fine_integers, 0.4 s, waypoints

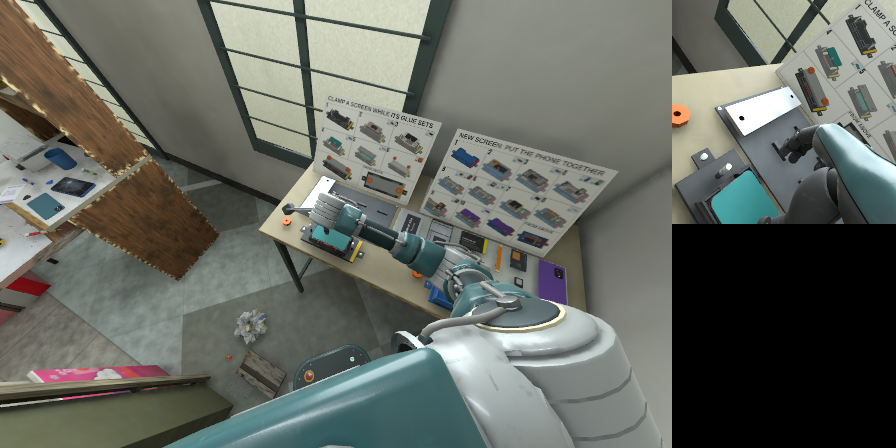R 519 -130 72, -1 -1 -100, 93 -37 -1, 70, tips 16 4 124, 24 89 126, 6 89 125, -10 40 66, -22 40 60. Base. Head -18 57. Camera 119 -25 692, 51 -17 -84, -32 -95 0
51856,-12954,7202,25976,17650,-167,7030,1551,380,12426,2366,8912,12562,611,8909,12508,-968,4022,6638,-2152,3958,5951,0,0,0,-3211,9998

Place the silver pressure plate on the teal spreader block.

57025,-13270,7117,21438,22952,-73,7010,1559,365,12426,2358,8964,12558,609,8928,12510,-971,4026,6582,-2158,3966,5935,-5,-1,0,-3213,9990
